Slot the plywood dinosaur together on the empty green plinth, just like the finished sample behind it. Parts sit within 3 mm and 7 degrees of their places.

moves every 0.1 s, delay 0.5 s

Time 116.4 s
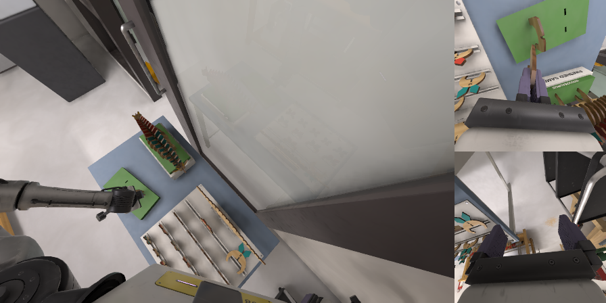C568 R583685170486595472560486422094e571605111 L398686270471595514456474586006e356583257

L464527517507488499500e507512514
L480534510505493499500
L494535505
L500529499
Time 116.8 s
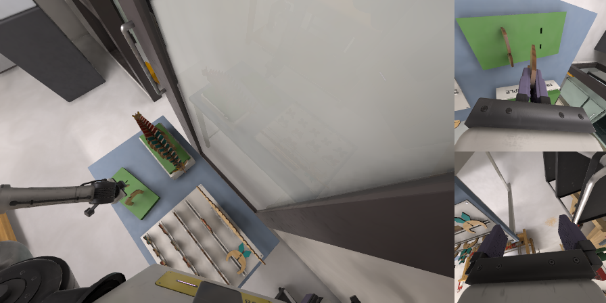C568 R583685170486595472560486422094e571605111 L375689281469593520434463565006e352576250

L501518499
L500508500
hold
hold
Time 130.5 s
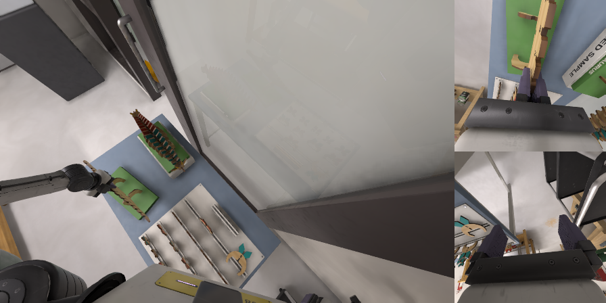C569 R577689168485595472559486421094e564610110 L366688283500600500559500581006e344573245

hold
L500508499500500499500
L500515497
L501516498
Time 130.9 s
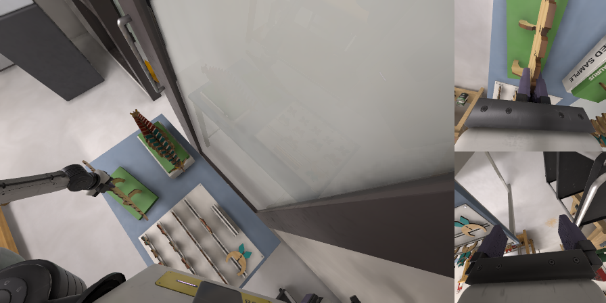C569 R577689168485595472559486421094e564610110 L365690283499600500559500581006e344574247

L501512499
L500510500
L500510500
L499510500
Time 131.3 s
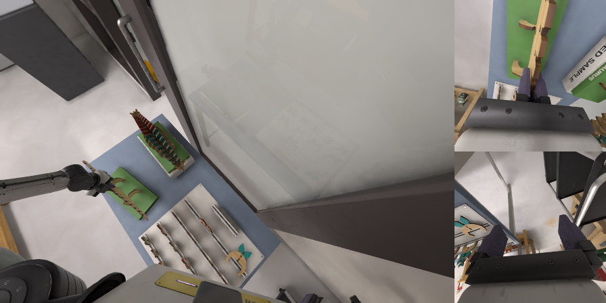C569 R577689168485595472559486421094e564610110 L365692283500600500559500581006e345575247

L500509500
L500508500
L500508500
L500506500
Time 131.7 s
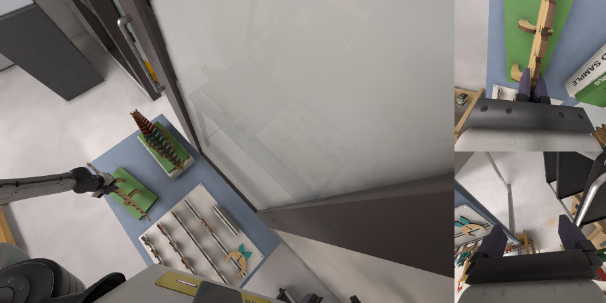C569 R577689168485595472559486421094e564610110 L365698283500600500559499581006e347579252

hold
hold
L501503499500500499512
hold
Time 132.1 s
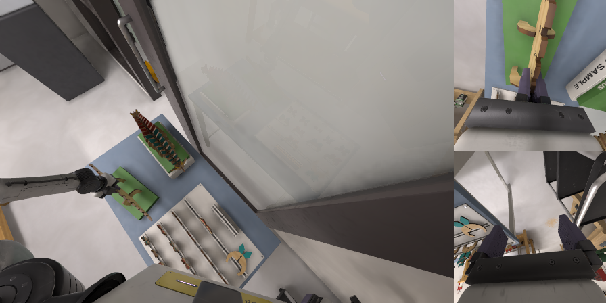C569 R577689168485595472559486421094e564610110 L365702283500600500559500581006e348581255

hold
L502503499499500500500
hold
hold
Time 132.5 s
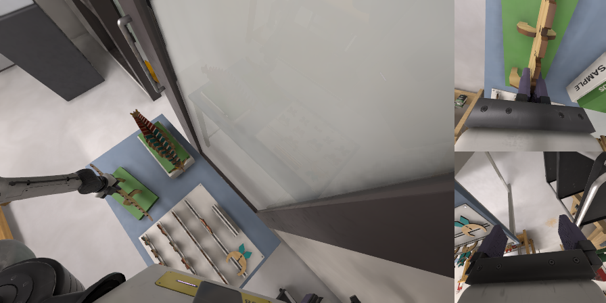C569 R577689168485595472559486421094e564610110 L365702283500600500559500581006e348581255

hold
hold
L500499501
L499495501
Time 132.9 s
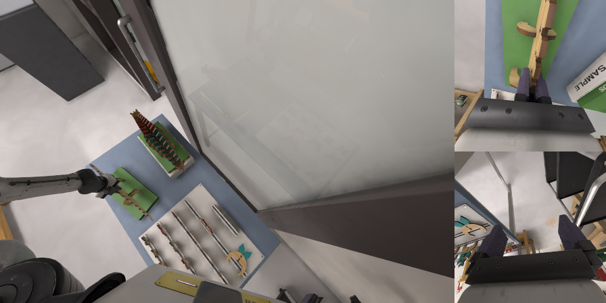C569 R577689168485595472559486421094e564610110 L365703283500600500559500581013e348581255

L499490502
L499482501
L500474500
L502462496
L506457491
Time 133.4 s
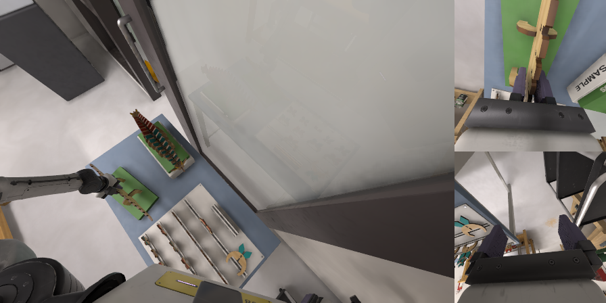C569 R577689168485595472559486421094e564610110 L365703283500600500559500581018e348581255

L516468477499502501500
L526486463498504502506
L531503456497504503500
L531513456497503503500
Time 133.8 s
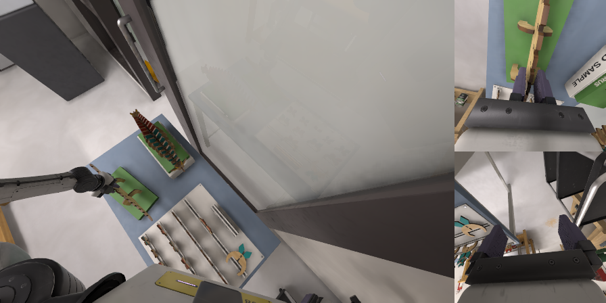C569 R577689168485595472559486421094e564610110 L365694283500600500559500581018e344574247

L531519457497503502500
L531521457497504502500
L530521456497504502500
L530521457497504502500e511532524
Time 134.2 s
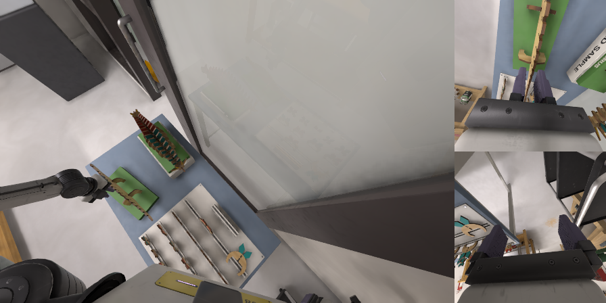C569 R577689168485595472559486421094e564610110 L373683271498600498561503579018e343569239

L530521457497503502500e513538521
L530522457497503502500
L530522458498503502500
L529522458498504502500
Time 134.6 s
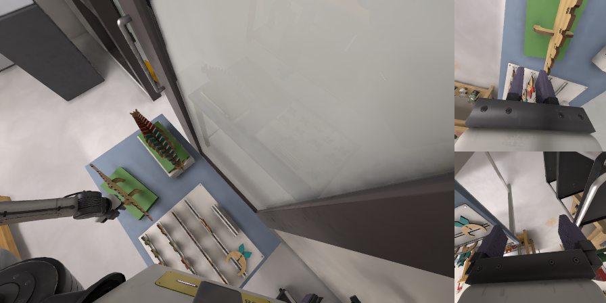C569 R577689168485595472559486421094e564610110 L384690255494600495565508576024e344575245

L529523458497504502500
L528523459497503502500
L525523465497502502500
L520521472498502502500
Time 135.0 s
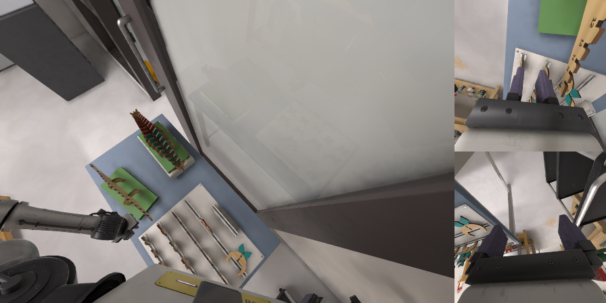C569 R577689168485595472559486421094e564610110 L398700235490599491569513572024e352596256

L511518485
L503514495
L499508501
hold
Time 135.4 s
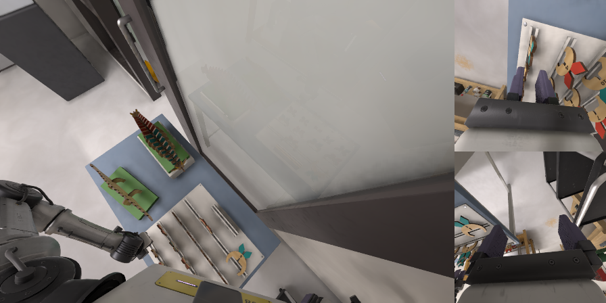C569 R577689168485595472559486421094e564610110 L409708219487599489571517568024e360612258

hold
hold
L499503499
L498507498
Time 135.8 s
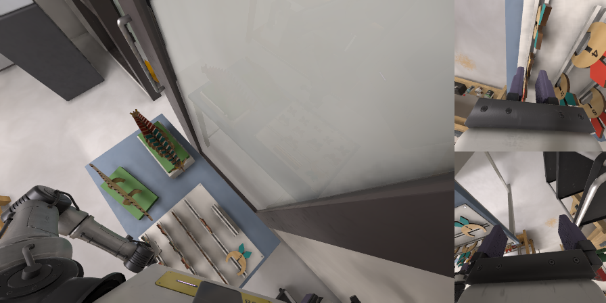C569 R577689168485595472559486421094e564610110 L414716211485598487572519566024e367623257

L498512497499501500500
L497516497
L498514498
L498510498
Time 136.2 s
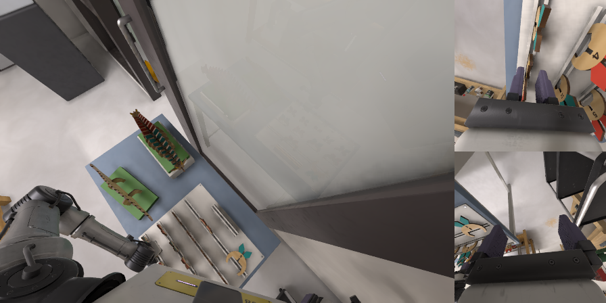C569 R577689168485595472559486421094e564610110 L414717212485598487572519566024e368624256

hold
hold
hold
L500500500500500500476
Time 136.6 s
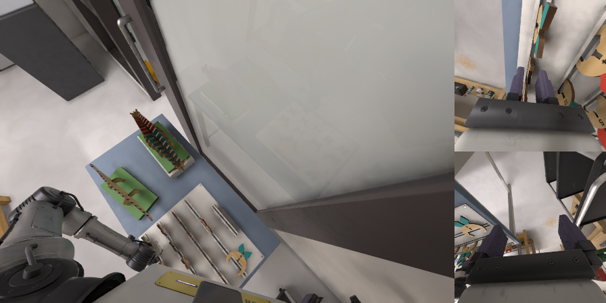C569 R577689168485595472559486421094e564610110 L413723210485598486573520566024e370626256

hold
hold
hold
hold
hold
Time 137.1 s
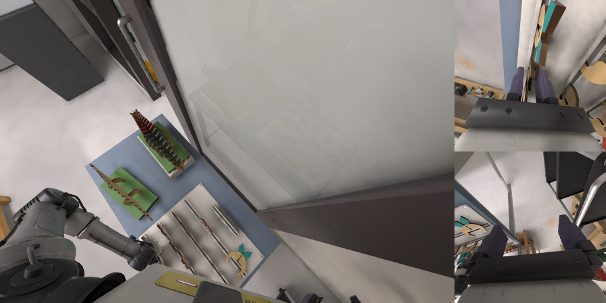C569 R577689168485595472559486421094e564610110 L413724210485598486573520566024e370627255

L499500500
hold
hold
hold
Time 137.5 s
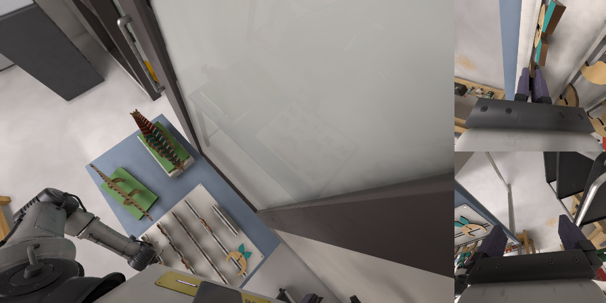C569 R577689168485595472559486421094e564610110 L413724210485598486573520566006e370627255

L500494501
L501487502
L501477503e493488505
L501468504500499500500e488482505
L496457509501496500500e479471503
L491452515502493500500e473461500
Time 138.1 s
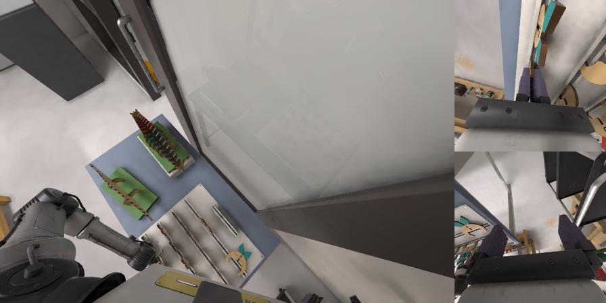C569 R577689168485595472559486421094e564610110 L413723210485598486573520566006e369627255

L484452522502490500500
L479457528503487500500
L473464533504484501500
L469471537504482501500
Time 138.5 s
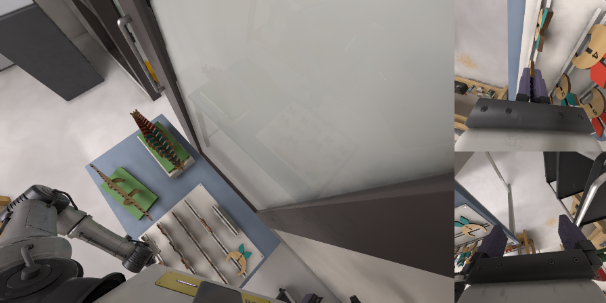C569 R577689168485595472559486421094e564610110 L413713212485598486572520566006e366622257

L468477538504481501500
L468483537504481500500
L467488537504481500500
L466491538503481500500
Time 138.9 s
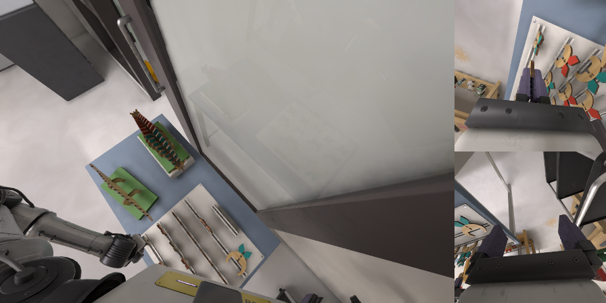C569 R577689168485595472559486421094e564610110 L406693221487598488560517578006e354602255

L466493538503481500500
L467495537504482501500
L467496536504482501500
L467497537503481500500
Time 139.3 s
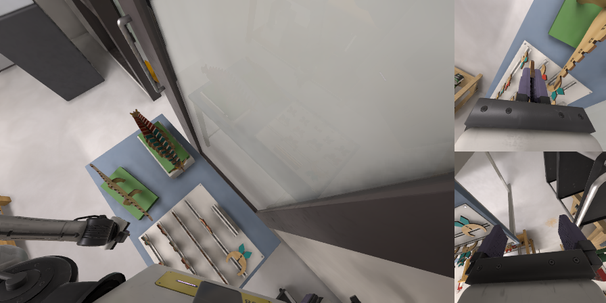C569 R577689168485595473559486421094e564610110 L392685237490599490536513592006e345579247

L466498537503481500500
L466498537503481500500
L467498537503481500500e499501498
L467498537503481499500
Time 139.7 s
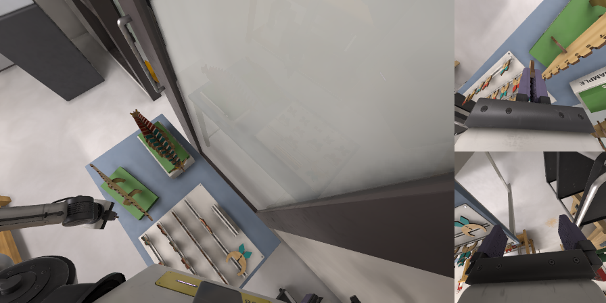C569 R577689168485595472559486421094e564610110 L377682255492599492506508599006e343566239

L467498537503481499500
L466498536502481500500
L467498536502481500500
L467499537502481499500
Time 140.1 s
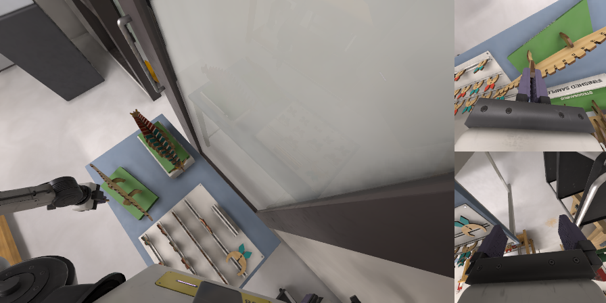C569 R577689168485595472559486421094e564610110 L362681271494600495478504598006e342564238

L467500537502481499500
L466501536502481499500
L467502537502481499500
L468505535502482499500
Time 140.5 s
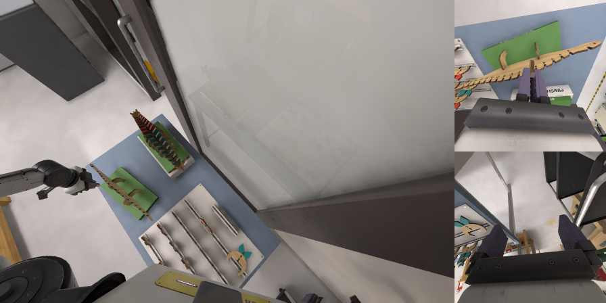C569 R577689168485595472559486421094e564610110 L348680287497600497452501588006e343567241

L476514527501486500500
L484522517501490500500
L493523508
L497517502
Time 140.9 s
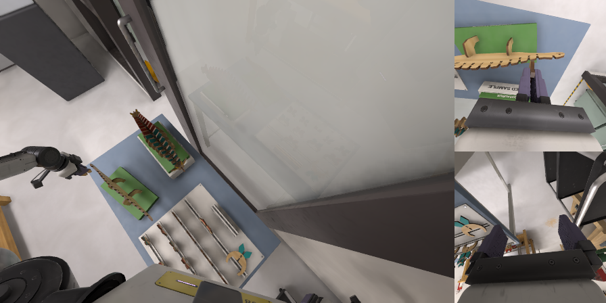C569 R577689168485595472559486421094e564610110 L334680302500600499429501571006e345574249

L499509499
L500503499
hold
hold
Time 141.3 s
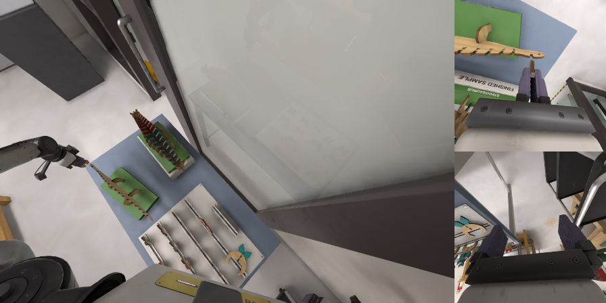C569 R577689168485595472559486421094e564610110 L327687311501600500419501559006e349582256

L501507499499499500508
L501514499
L501515499
L500512499500500501500
L499510500
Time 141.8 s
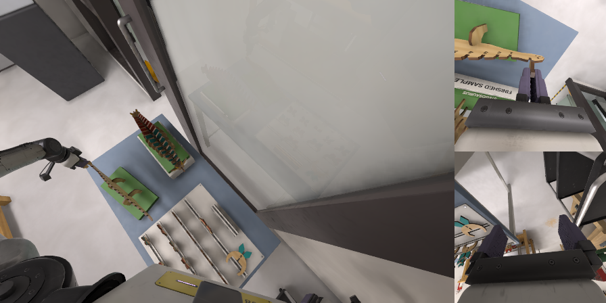C569 R577689168485595472559486421094e564610110 L327690311500600500419500559006e350585259

L501510500
L501509500
L500509499
L500508500
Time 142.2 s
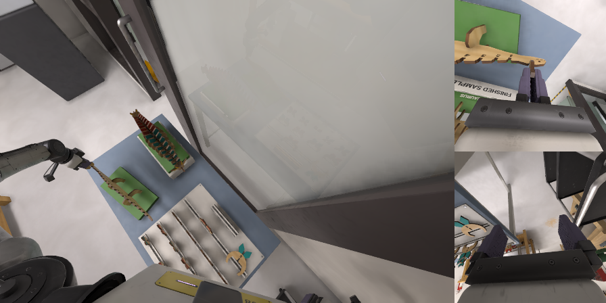C569 R577689168485595472559486421094e564610110 L327695311500600499419501558006e352590261

L500507500
Le502502503
hold
hold
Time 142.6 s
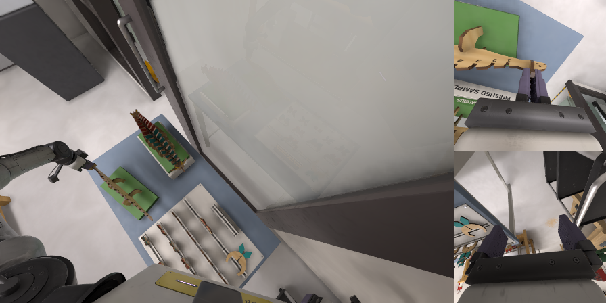C569 R577689168485595472559486421094e564610110 L327699311500600499419500559006e354593262

hold
L500500500500500500512
hold
hold
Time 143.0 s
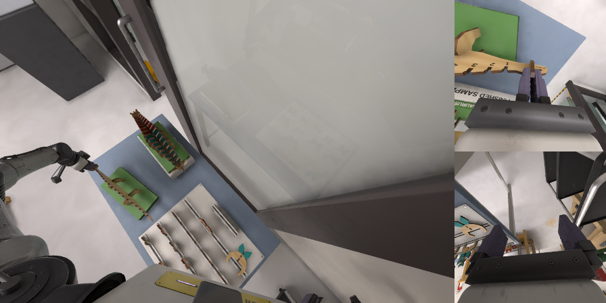C569 R577689168485595472559486421094e564610110 L327701311500600499419500559006e355594263

hold
hold
hold
hold
L500495501
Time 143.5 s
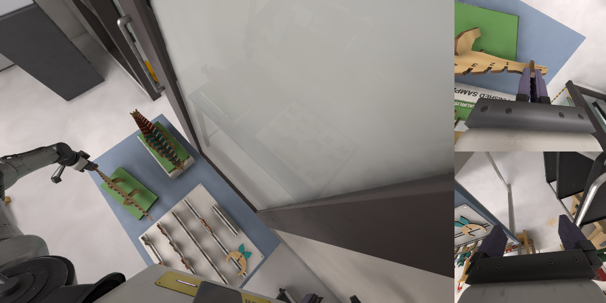C569 R577689168485595472559486421094e564610110 L327701311500600499419500559006e355594263

L501488501
L501476500
L504467496500501500500
L514464486500505500500
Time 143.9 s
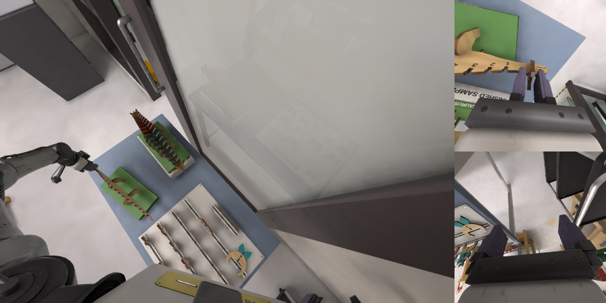C569 R577689168485595472559486421094e564610110 L327701311500600499419500559018e355594263

L526469475499509500500
L534481465499512500500
L538493460499513500506
L539502457498513500500
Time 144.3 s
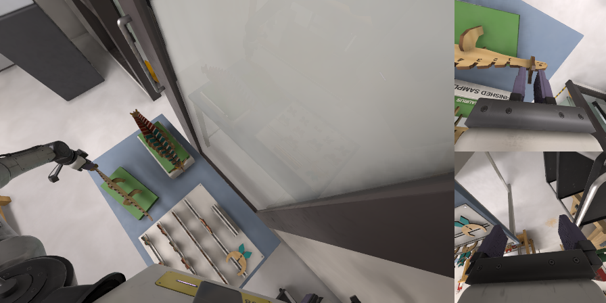C569 R577689168485595472559486421094e564610110 L327696311499600499419500559018e352590261

L539507456498514501500
L539509457498514501500
L539509457498514500500
L539508457498513500500
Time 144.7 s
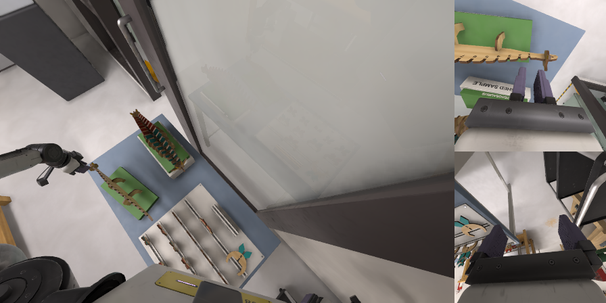C569 R577689168485595472559486421094e564610110 L339683299498600499428499569018e344573247

L539508457498513500500
L539508458499514500500
L538508458499514500500
L538508458498514500500
